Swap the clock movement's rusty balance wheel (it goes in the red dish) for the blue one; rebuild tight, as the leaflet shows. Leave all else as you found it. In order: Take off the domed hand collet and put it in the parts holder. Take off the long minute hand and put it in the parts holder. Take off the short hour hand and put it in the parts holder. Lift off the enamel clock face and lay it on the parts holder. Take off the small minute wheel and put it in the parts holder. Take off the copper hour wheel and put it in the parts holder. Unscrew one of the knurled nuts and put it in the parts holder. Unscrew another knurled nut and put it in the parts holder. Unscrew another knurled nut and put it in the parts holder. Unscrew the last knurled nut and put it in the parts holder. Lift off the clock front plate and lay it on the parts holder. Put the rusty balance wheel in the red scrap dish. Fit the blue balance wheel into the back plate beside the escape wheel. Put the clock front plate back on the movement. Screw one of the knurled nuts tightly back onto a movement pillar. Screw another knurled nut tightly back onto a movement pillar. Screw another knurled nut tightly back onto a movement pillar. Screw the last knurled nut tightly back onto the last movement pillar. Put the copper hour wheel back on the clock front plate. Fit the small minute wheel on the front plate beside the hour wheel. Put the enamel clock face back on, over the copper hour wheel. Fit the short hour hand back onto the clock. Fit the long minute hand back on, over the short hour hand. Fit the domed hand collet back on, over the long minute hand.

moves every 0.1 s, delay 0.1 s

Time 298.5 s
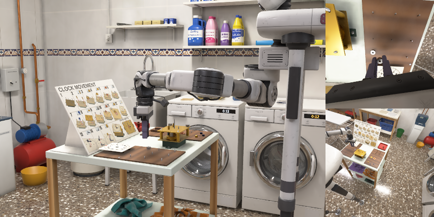C509 R487585614500600500504500400015e537522539

R526489536500451499500e490481516
R524496534501452499500
R521499529501451500500
R515500521500451500500
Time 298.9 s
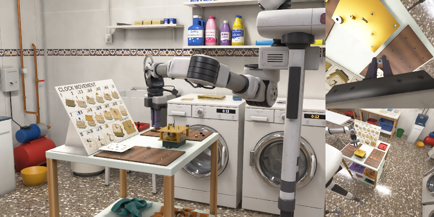C509 R497580627500600501566500425015e533514546

R510501513500453500500
R504502506500462500500
R501502502501473500500
R500502500501485500500
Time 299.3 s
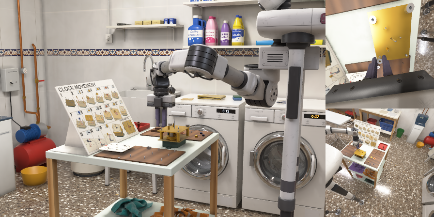C509 R501581632500600500597500476015e533508549

hold
R500500500
hold
hold
hold
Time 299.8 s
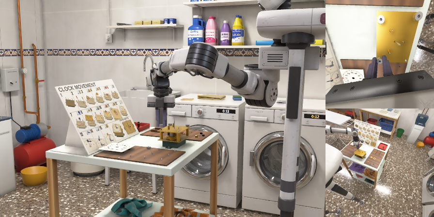C509 R501581632500600501599500484015e533508549

hold
R500502500
R500503500
R500505500
R500505500
R500505500
